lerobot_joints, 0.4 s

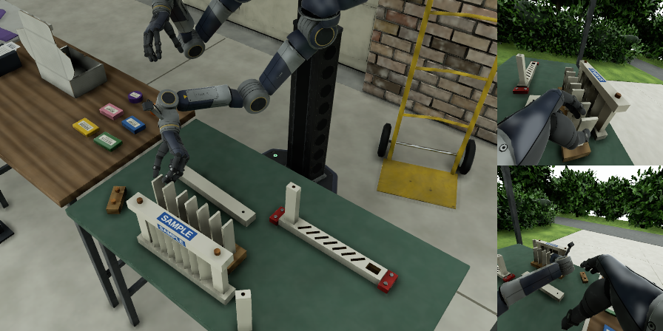R joints 23 48 -22 111 60 -92 24, 479 -57 322, 0 60 -80, 88 37 28, 96, tips 15 -12 123, 21 106 124, 4 106 125, -13 107 122, -28 104 102. L joints -17 50 8 50 -66 -81 136, 700 258 139, 72 29 -63, 31 -95 -7, 27, tips 15 -25 124, 24 -67 125, 7 -67 125, -10 -40 66, -21 -39 59. Torso joints 552. Base. Camera 1039 1205 1109, -41 -60 -69, -82 58 -2
{"right_j1.pos": 22.8, "right_j2.pos": 47.8, "right_j3.pos": -22.3, "right_j4.pos": 111.0, "right_j5.pos": 60.1, "right_j6.pos": -92.4, "right_j7.pos": 24.0, "right_grip.pos": 100, "right_thumb_x.pos": 14.9, "right_thumb_y.pos": -12.0, "right_thumb_z.pos": 123.1, "right_index_x.pos": 21.1, "right_index_y.pos": 105.6, "right_index_z.pos": 124.2, "right_middle_x.pos": 3.9, "right_middle_y.pos": 106.3, "right_middle_z.pos": 125.3, "right_ring_x.pos": -12.5, "right_ring_y.pos": 106.7, "right_ring_z.pos": 121.6, "right_little_x.pos": -28.1, "right_little_y.pos": 104.4, "right_little_z.pos": 102.2, "left_j1.pos": -17.1, "left_j2.pos": 49.7, "left_j3.pos": 7.7, "left_j4.pos": 49.8, "left_j5.pos": -66.3, "left_j6.pos": -81.1, "left_j7.pos": 135.7, "left_grip.pos": 28, "left_thumb_x.pos": 15.1, "left_thumb_y.pos": -24.9, "left_thumb_z.pos": 124.5, "left_index_x.pos": 23.7, "left_index_y.pos": -67.1, "left_index_z.pos": 125.4, "left_middle_x.pos": 6.7, "left_middle_y.pos": -67.4, "left_middle_z.pos": 125.2, "left_ring_x.pos": -9.8, "left_ring_y.pos": -39.7, "left_ring_z.pos": 65.8, "left_little_x.pos": -21.2, "left_little_y.pos": -39.1, "left_little_z.pos": 59.3, "t1.pos": 552.1, "forward.pos": 0.0, "left.pos": 0.0, "turn_left.pos": 0.0}

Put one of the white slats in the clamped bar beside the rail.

{"right_j1.pos": 22.9, "right_j2.pos": 47.8, "right_j3.pos": -22.3, "right_j4.pos": 111.0, "right_j5.pos": 60.1, "right_j6.pos": -92.4, "right_j7.pos": 24.0, "right_grip.pos": 100, "right_thumb_x.pos": 14.9, "right_thumb_y.pos": -12.0, "right_thumb_z.pos": 123.1, "right_index_x.pos": 21.1, "right_index_y.pos": 105.6, "right_index_z.pos": 124.2, "right_middle_x.pos": 3.9, "right_middle_y.pos": 106.3, "right_middle_z.pos": 125.3, "right_ring_x.pos": -12.6, "right_ring_y.pos": 106.7, "right_ring_z.pos": 121.6, "right_little_x.pos": -28.2, "right_little_y.pos": 104.3, "right_little_z.pos": 102.2, "left_j1.pos": -16.7, "left_j2.pos": 50.4, "left_j3.pos": 7.7, "left_j4.pos": 47.8, "left_j5.pos": -66.4, "left_j6.pos": -80.3, "left_j7.pos": 136.7, "left_grip.pos": 16, "left_thumb_x.pos": 14.6, "left_thumb_y.pos": -27.2, "left_thumb_z.pos": 124.6, "left_index_x.pos": 24.1, "left_index_y.pos": -66.8, "left_index_z.pos": 125.3, "left_middle_x.pos": 6.1, "left_middle_y.pos": -67.1, "left_middle_z.pos": 125.6, "left_ring_x.pos": -9.8, "left_ring_y.pos": -40.4, "left_ring_z.pos": 65.8, "left_little_x.pos": -21.4, "left_little_y.pos": -39.1, "left_little_z.pos": 60.0, "t1.pos": 552.1, "forward.pos": 0.2, "left.pos": -0.2, "turn_left.pos": 0.0}
